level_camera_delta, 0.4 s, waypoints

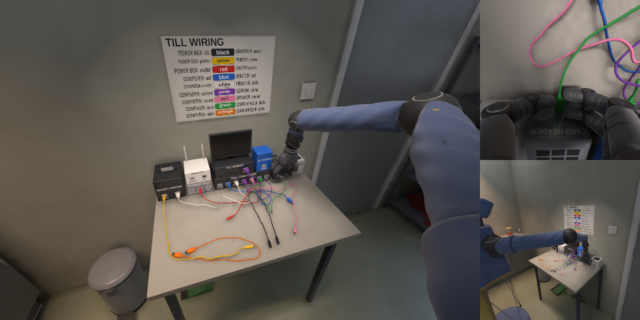R 236 665 873, -10 99 12, -95 -6 -29, 13, tips 0 -19 158, 15 14 159, -15 17 160. Base. Head -17 32. Camera 1500, 0 54 84, 100 0 0

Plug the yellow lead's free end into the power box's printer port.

R504474473500502500509t500497501i500506501m500504501 B500500500
